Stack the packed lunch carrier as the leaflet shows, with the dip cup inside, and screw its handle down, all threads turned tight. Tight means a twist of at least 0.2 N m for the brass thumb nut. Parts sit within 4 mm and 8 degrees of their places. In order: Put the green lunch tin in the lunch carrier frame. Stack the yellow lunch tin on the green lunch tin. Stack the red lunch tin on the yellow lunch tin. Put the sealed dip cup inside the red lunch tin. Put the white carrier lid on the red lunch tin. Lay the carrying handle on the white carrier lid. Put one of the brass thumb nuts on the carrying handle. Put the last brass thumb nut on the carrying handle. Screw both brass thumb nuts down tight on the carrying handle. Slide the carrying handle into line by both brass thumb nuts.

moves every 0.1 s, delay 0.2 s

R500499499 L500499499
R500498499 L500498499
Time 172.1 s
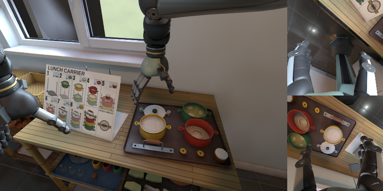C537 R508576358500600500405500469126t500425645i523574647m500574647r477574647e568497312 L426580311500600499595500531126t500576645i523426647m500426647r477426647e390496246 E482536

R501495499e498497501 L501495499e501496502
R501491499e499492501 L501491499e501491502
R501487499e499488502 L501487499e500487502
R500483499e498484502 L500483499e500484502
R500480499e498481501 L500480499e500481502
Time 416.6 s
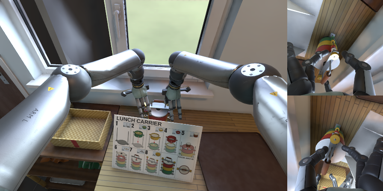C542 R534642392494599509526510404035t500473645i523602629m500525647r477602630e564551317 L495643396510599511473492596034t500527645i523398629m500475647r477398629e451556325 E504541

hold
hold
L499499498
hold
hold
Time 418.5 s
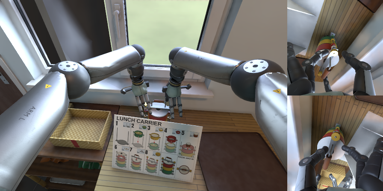C542 R534639392494599508527510404035t500473645i523602629m500525647r477602630e564549317 L495640396510599511472492596034t500527645i523398629m500475647r477398629e451555325 E504541

R513498499500501500500 L512499500500501500500
R507499499 L506498498
L500498497
R498499497 L497499496
hold
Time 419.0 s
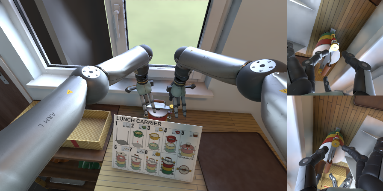C542 R539639393494599509524510404035t500473645i523602629m500525647r477602630e567549317 L501640398510599510474493596034t500527645i523398629m500475647r477398629e463556323 E504541

hold
hold
hold
hold
hold
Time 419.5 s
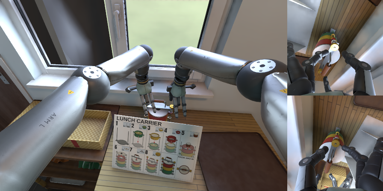C542 R540639393494599509524510404035t500473645i523602629m500525647r477602630e568549317 L501640398510599510474493596034t500527645i523398629m500475647r477398629e464556323 E504541

L497499495
hold
hold
hold
R500503498500497500500t500502500m500499500 L498504495500497500500t500498500m500501500e499501501
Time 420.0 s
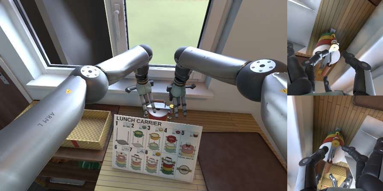C542 R540639393494599509524510404035t500473645i523602629m500525647r477602630e568549317 L501640398510599510474493596034t500527645i523398629m500475647r477398629e463556323 E504541

R500508498500493500500t500504499i500499501m500495499 L498508494500493499500
R499511497501491499500t500502500i500500499m500499500 L497511495499491499500
R499512497501491499500 L498512496499491499500
R500512498500493499500i500501499 L499512496500493499500
R500510498500494500500 L499510496500495499500
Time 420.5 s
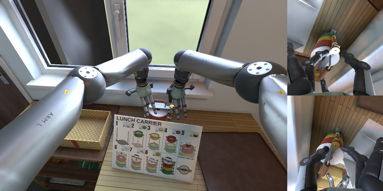C542 R540642393494599509533511406030t500475645i523602630m500523646r477602630e567550317 L501643397510599510466493594032t500526645i523398629m500476647r477398629e461557323 E504541

R500505498501497500500 L498505496500497500500
L499501496
hold
R500498497
hold
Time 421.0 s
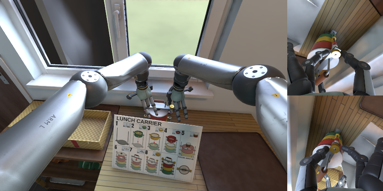C542 R540647393493599509541511409031t500475645i523603629m500524646r477602630e567553317 L501648397509599511458494591032t500525645i523398629m500476647r477398629e462560323 E504541

hold
hold
R499500497500499500500t500504500m500497500 L500500497500499500500t500495500m500504500e508501498
R499501497500498500500t500505500m500495500 L501501497500498500500t500494500m500506500
R500501497t500505500 L500500497t500494500
Rt500501500m500495500 Lt500500499m500506499
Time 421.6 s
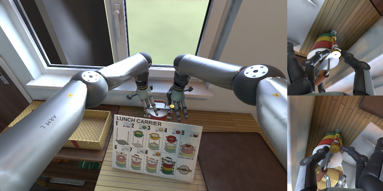C542 R539646393493599509541511409031t500475645i523603629m500524647r477602630e567552317 L501648397509599511458494590030t500525645i523398629m500477647r477398629e462560323 E504541

Rm500495500 Lm500503499
Rt500506498i500499501m500492498 L499499496500501500500t500487496i500502502m500517494r500502502
R500500498500501500500t500518493i500495504m500477490r500498502 Lt500475490i500505504m500530485r500504503
R500500498t500528487i500494505m500465480r500494505 Lt500468485i500506505m500540476r500506505
Rt500530485i500494505m500461476r500492506 Li500506505r500506505
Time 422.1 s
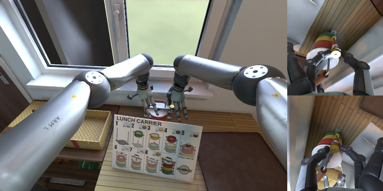C542 R539647393493599509542511410024t500477645i523603629m500519647r477602630e567553317 L501648397509599511457494590024t500524645i523398629m500482647r477398629e464560323 E504541

Ri500494505r500493506 Li500506505m500540476r500506505
Ri500494505r500494505 Li500507505r500507505
Ri500493505r500493504 Li500507504r500507504
R501499498500502500500t500529486i500493504 L499499495500502500500i500507504r500507504
R501499498500512501500 L499499495501512501500i500507504r500507504
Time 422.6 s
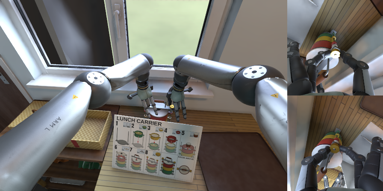C542 R539647393493599509541511410020t500480644i523594636m500517646r477594636e567553317 L501648397509599510458494590020t500520645i523407637m500483646r477407636e465560322 E504541

R501499497500521502500i500494503r500502499 L499499495503520502500i500507504r500506504
R502499497500516501500i500493504 L499498496502515502500i500507504r500506503
Li500507503r500506503
R503499498500502500500i500494503 Lr500506503
L499499496
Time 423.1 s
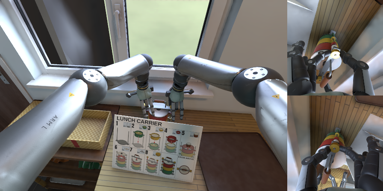C542 R539647393494599509522510403018t500480644i523585642m500516645r477586642e568554317 L502648397510599510477492597019t500520645i523417643m500483646r477417642e463559323 E504541

hold
hold
L499499496502511501500
L499499496503520502500
L499499495502515502500
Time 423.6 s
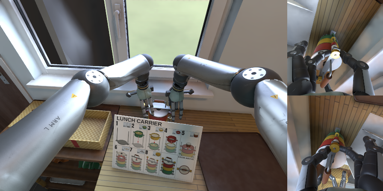C542 R539647393494599509521510403018t500481644i523579645m500516645r477589640e567554317 L501648397509599510477492597019t500520645i523422645m500483646r477422645e464559323 E504541

hold
L501498496500501500500
hold
hold
R501499498501499500500t500521491i500499500m500470485 Lt500478490m500529485
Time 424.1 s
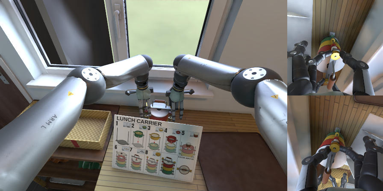C542 R539647393494599509521510403018t500481644i523579645m500516645r477589640e567554317 L501648397509599510497490599017t500520645i523422645m500485645r477422645e461557323 E504541

Rt500507497m500489496 L501498497501499500500t500492497m500511496
Rt500499500i500501500m500500501 Lt500501500m500500501
Ri500501500m500501500 Lm500499500
R500499498
R500499498500499500500t500500499m500500499 L500499497500497499500t500500499m500500499
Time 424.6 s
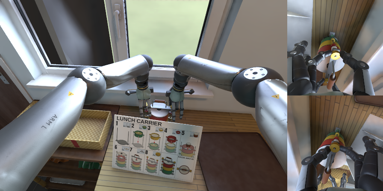C542 R540647393494599509522510403020t500480644i523578645m500518646r477589640e567554317 L501648397509599511496490599020t500521645i523422645m500484646r477422645e461557323 E504541

R500498498500490499500t500498500m500502500 L500498497498479497500t500502500i500497499m500497500r500497499
R500497498501482499500t500497500m500502500 L500497497496463496500t500504500m500496500
R500497498501486499500 L499497497497473497500m500496500
R501498497t500499500m500501499 L499498496499490499500t500501500m500498499
L498499496500498500500i500491495m500499500r500492495
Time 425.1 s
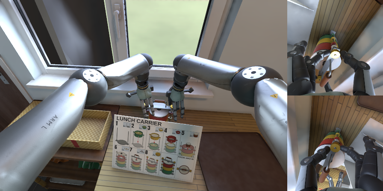C542 R539647393493599509535511407026t500477644i523579645m500521646r477589640e567553317 L502648397510599510468493594027t500524645i523420644m500479646r477420644e463559323 E504541

Rm500499500 Li500487492m500499500r500487492
Rt500499500i500511494m500501501r500507495 Li500486492m500499501r500486492
Ri500514492r500506496 Lt500501500i500489493r500486490
Ri500514492r500506496 Li500491493r500490492
Rt500499500i500512491m500501500r500505496 Li500494495
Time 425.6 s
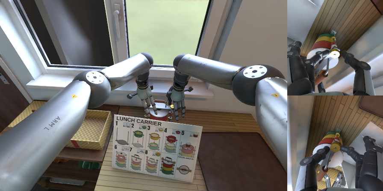C542 R539646393494599509540511409028t500476644i523579645m500522645r477589640e567553317 L501647397509599510459494591030t500525645i523411639m500477646r477411639e464560323 E504541

Rt500501500i500511491m500499500r500508493 Lt500498500i500495495m500502500r500496497
R502500497500499500500t500504500m500496500 L500500496500499500500t500495500i500497497m500505500
R504501497500498500500 L501501495500498500500e504501499
Rt500504500m500496500 Lt500495500m500505500e501500500
Rt500499500m500496500r500504496 Lt500499500m500505500
